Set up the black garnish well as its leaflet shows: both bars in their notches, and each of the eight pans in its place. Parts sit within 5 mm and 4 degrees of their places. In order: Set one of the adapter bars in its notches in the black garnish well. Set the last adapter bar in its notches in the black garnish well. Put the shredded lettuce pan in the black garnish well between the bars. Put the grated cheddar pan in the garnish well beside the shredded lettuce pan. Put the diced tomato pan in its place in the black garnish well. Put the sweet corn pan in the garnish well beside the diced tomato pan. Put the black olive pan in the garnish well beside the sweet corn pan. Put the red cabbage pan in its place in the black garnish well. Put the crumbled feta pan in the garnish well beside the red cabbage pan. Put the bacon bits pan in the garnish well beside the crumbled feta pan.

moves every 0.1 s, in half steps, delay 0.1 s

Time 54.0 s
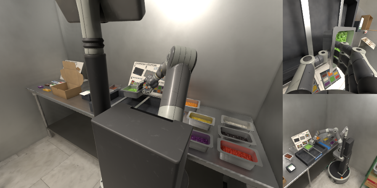C524 R502599491440573534437431536000t500495673i530517678m500517678r470517678e539519373

R501498502503500505500
hold
R502496499
hold
hold
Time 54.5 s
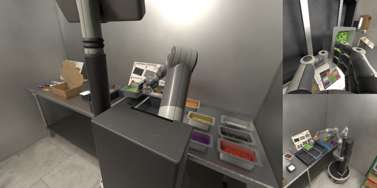C524 R502599491439572534438430535000t500495673i530517678m500517678r470517678e539519373

hold
R502498499502500503500
Rt500515493
R503504498
R512524492
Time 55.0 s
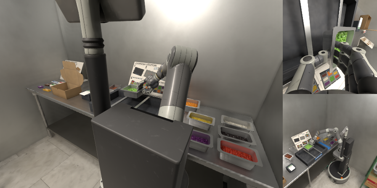C524 R502599491439571535438430535000t500495673i530517678m500517678r470517678e539519373

R520542486501502502500
R518548490
R508546494499500498500
R503540498495500493500
R502528499496500491500
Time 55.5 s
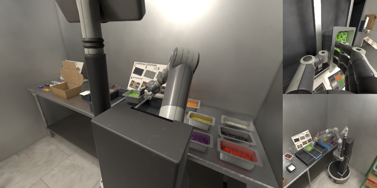C524 R505613489443575533435434537000t500495673i530517678m500517678r470517678e541521376

R500518500497500492500
R498508501494500492500
R494494502486500476500
R491488504478500462500t500510496i500489496m500491496r500489496
R491490504481500465500t500502499i500498499m500498499r500498499
